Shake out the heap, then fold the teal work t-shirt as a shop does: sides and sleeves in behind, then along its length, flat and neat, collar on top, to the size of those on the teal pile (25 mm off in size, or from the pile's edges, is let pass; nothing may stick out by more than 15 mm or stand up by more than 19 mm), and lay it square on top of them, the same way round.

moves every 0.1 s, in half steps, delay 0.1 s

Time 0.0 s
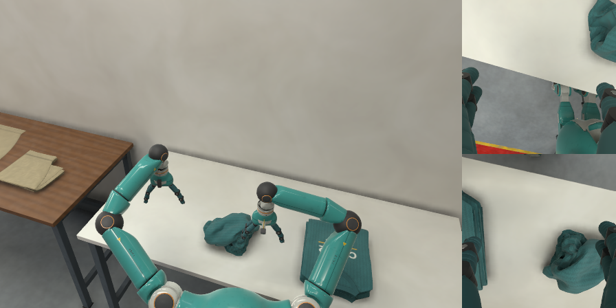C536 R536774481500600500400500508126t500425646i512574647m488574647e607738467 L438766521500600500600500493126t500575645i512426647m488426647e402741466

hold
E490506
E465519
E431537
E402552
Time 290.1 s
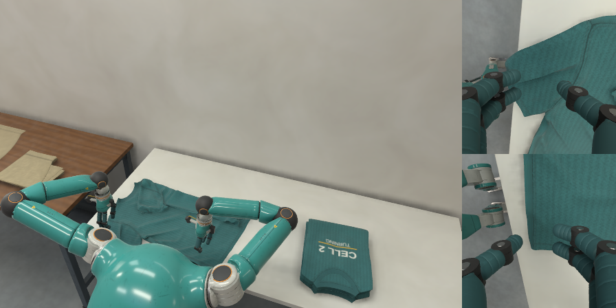C536 R478806495496600502539500592033t500472646i512523646m488522647e556750482 L373805526500600500522500598040t500529646i512472647m488472647e318733478

R499516488t500509498i500497499m500496499 L494508493500502500500
Rt500499500i500502500m500502500
R500500500t500499501i500503500m500503500
Ri500503501
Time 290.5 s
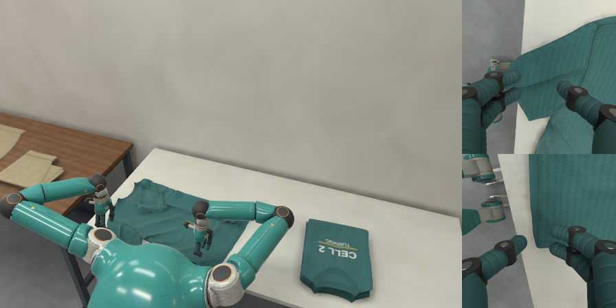C536 R478809493500600500540500592026t500477644i512520646m488520646e553751484 L372806525500600500524500597040t500529646i512472647m488472647e318732475

Rt500500501 E502500
E518498
E547496
E581494
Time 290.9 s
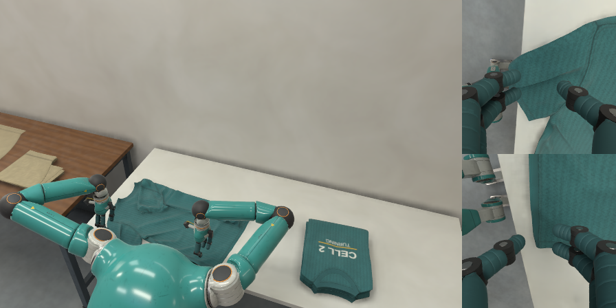C536 R478809493500600500540500592030t500476645i512523647m488523646e553751484 L372806525500600500524500597040t500529646i512472647m488472647e318732475

E606492
E616492
E608492
E582494
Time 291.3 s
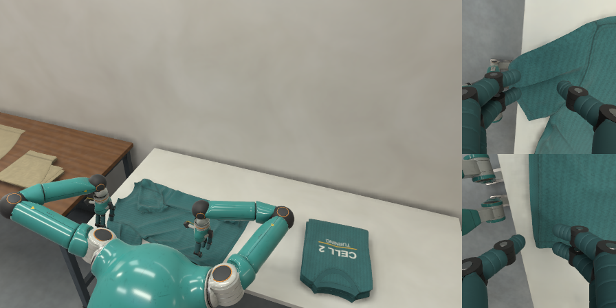C536 R478809493500600500540500592030t500476645i512523647m488523646e553751484 L372806525500600500523500597040t500529646i512472647m488472647e318732475

hold
hold
hold
hold
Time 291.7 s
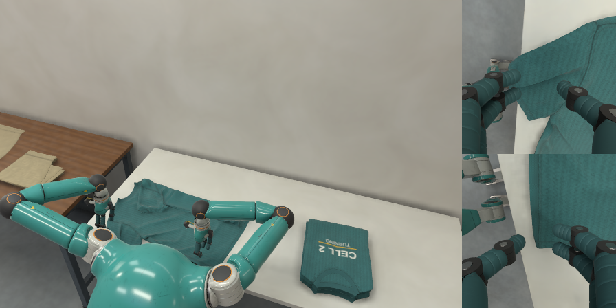C536 R478809493500600500540500592030t500476645i512523647m488523646e553751484 L372806525500600500524500597040t500529646i512472647m488472647e318732475

hold
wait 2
R500502500 L499500497502502496500t500506500i500494500m500494500
R503504499 L501500494504502488500t500514500i500486500m500486500
R504506497 L501502489508504481500t500519500i500481500m500481500
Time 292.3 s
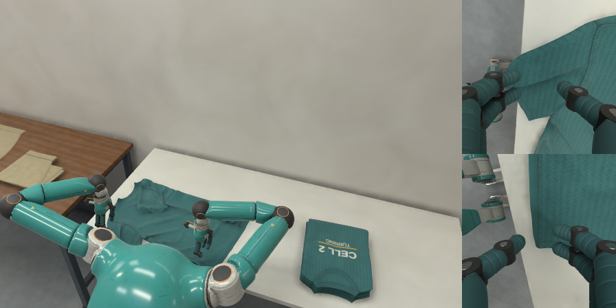C536 R478809493500600500540500592030t500476645i512523647m488523646e553751484 L372806525501600501524499597042t500530646i512471647m488471647e318732474

R505506498498498499500 L499506486509504478500m500485499
R505508498 L499508486509504475500t500508499e493500435
R505510498 L500510487510506473500e494506438
R505510498500498500500 L500512487511506474500
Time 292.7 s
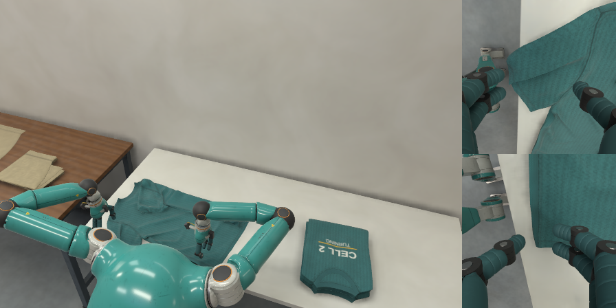C536 R479810493500600499539500592030t500476645i512523647m488523646e554752484 L373807522517598507526489596078t500548646i512453647m488453647e317731462

R505510498 L500514487510506476500
R505512498 L501516485509506475500
R505512498 L501516485510504473500
R505512496500498500500 L503518486509504473500
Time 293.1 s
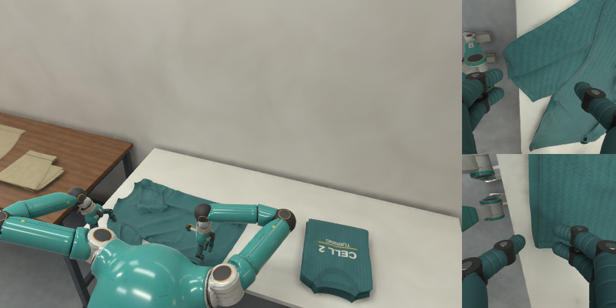C536 R480813493500600500538500592030t500476645i512523647m488523646e555753483 L373810519536593513527477594080t500549645i512452647m488452646e316732451

R505512496 L504520484510506473500e505496473
R505512498 L504520484509506475500e514468491
R504514500 L503522486510506476500e512470499
R505514498500498500500 L502524488510506476500e503494499
